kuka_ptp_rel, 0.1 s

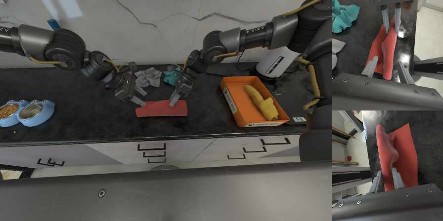R joints 109 23 -122 104 -31 34 98, 458 -49 87, -32 50 -80, 93 -1 -38, 26. L joints 117 34 -123 122 -28 12 90, 457 84 125, 0 -58 -81, -100 1 0, 54. Torso joints 683. Base. Head -3 56. Camera 121 -4 517, 56 -3 -83, -5 -100 0

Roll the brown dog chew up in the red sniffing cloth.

R: PTP_REL {A1 0.51, A2 0.35, A3 0.01, A4 2.95, A5 0.02, A6 -5.13, A7 -0.56}
R: GRIP(22.5)
L: PTP_REL {A1 -0.50, A2 -0.90, A3 0.11, A4 -2.03, A5 -0.61, A6 3.26, A7 0.98}
L: GRIP(51.1)
